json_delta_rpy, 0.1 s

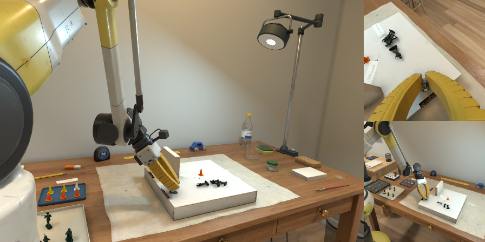R 441 373 70, 56 -30 -78, -47 -88 0, 6. Camera 142 -252 420, 43 88 -19, 90 -43 5

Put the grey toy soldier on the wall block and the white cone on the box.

{"arm": {"grip": 0.02}}
